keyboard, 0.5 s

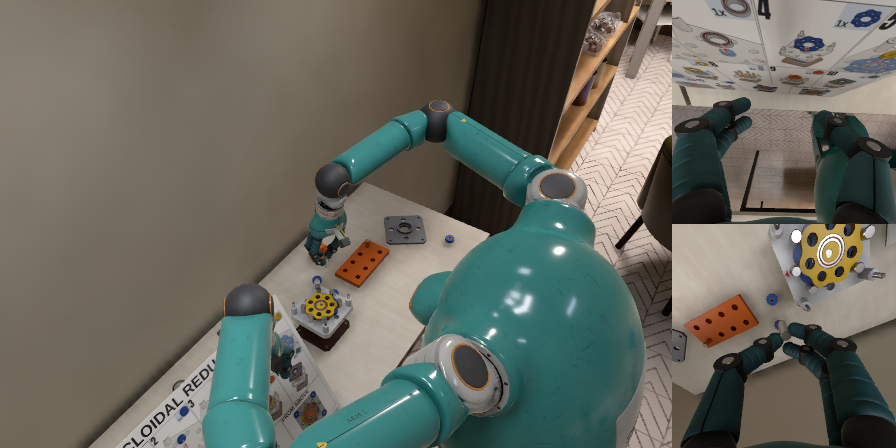R -47 925 876, -10 99 6, -84 -6 -54, 1, tips 0 -9 146, 12 12 148, -12 5 146. L -139 863 490, 1 100 -1, 58 0 82, 73, tips 0 46 146, 12 -44 147, -12 -45 147. Base. Camera 1082, -2 69 73, 100 2 0

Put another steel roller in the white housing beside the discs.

R> a41 f16 s65 q7 x1 L> x1
